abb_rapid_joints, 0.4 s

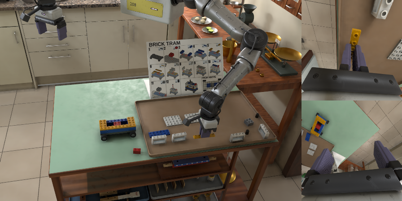R joints 99 28 -88 82 97 -98 54, 593 -139 437, 0 0 -100, 0 -100 0, 94. L joints 44 69 -73 87 74 -63 -32, 439 505 68, 0 0 -100, -78 -62 0, 8. Torso joints 469. Base. Camera 1385 711 958, -71 -36 -61, -47 88 4
T_ROB_R: MoveAbsJ [99.3,28.1,-88.0,81.9,97.3,-97.5,54.4], vmax, fine, tool0;
T_ROB_R: g_MoveTo 94.0;
T_ROB_L: MoveAbsJ [43.7,68.9,-72.8,87.5,74.1,-63.1,-31.8], vmax, fine, tool0;
T_ROB_L: g_MoveTo 8.4;
Set_torso [468.7];
Set_base [0.0,0.0,0.0];

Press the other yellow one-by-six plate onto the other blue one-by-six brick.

T_ROB_L: MoveAbsJ [48.9,64.0,-73.4,95.9,70.4,-70.9,-18.8], vmax, fine, tool0;
T_ROB_L: g_MoveTo 0.4;
Set_base [0.0,0.1,0.0];
